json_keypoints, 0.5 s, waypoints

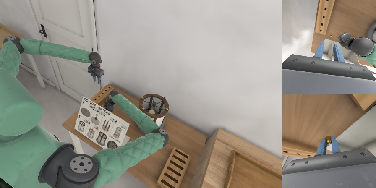R 654 104 813, -24 24 -94, -70 -72 -1, 17. L 703 216 1081, 0 0 -100, 5 -100 0, 30. Base. Camera 2 -463 1981, 63 26 -73, 49 -86 11
{"right": {"points": [682.8, 75.1, 926.0, 666.6, 117.1, 813.3, 641.1, 90.8, 813.1]}, "left": {"points": [702.9, 215.5, 1201.4, 703.9, 190.7, 1081.4, 701.2, 240.6, 1081.5]}, "base": [0.0, 0.0, 0.000]}

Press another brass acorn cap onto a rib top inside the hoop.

{"right": {"points": [768.0, -50.9, 1065.4, 759.1, -9.3, 952.7, 741.0, -18.1, 952.6]}, "left": {"points": [703.0, 215.1, 1201.5, 704.0, 190.4, 1081.5, 701.3, 240.3, 1081.6]}}
